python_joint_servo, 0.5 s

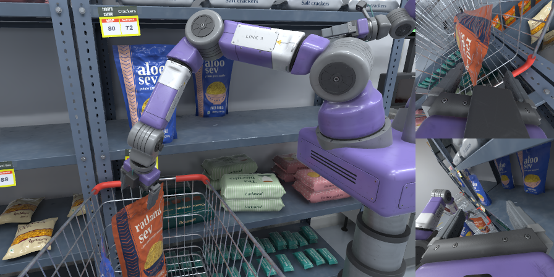R joints -27 -5 -24 145 93 46 53, 349 -7 1267, 42 89 -19, 84 -46 -28, 94. L joints 40 58 -47 95 102 43 -13, 274 625 830, 41 16 -90, 62 67 40, 94. Torso joints 318. Camera -472 603 1242, 92 -24 -32, -26 -97 -1
right.servo_j([-0.473, -0.091, -0.415, 2.538, 1.629, 0.811, 0.926])
right.gripper.move(0.094)
left.servo_j([0.696, 1.004, -0.821, 1.650, 1.784, 0.749, -0.226])
left.gripper.move(0.094)
torso.move(0.318)

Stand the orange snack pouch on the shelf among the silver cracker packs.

right.servo_j([-0.473, -0.092, -0.415, 2.538, 1.628, 0.811, 0.926])
left.servo_j([0.725, 1.064, -0.792, 1.600, 1.811, 0.751, -0.267])
left.gripper.move(0.052)
